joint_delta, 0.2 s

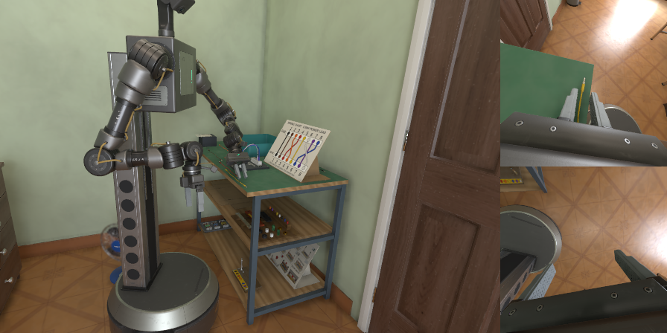R joints -29 9 -3 133 -35 -100 6, 224 -274 805, 11 -19 -98, 56 -80 22, 110. L joints 33 40 -84 114 -15 -34 -131, 380 59 823, 32 -63 -71, -89 -45 0, 23. Torso joints 833. Base. Camera 459 -1265 1265, -3 96 -28, 100 5 5

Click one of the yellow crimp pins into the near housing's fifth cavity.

L500492500490501502499500 B500500500
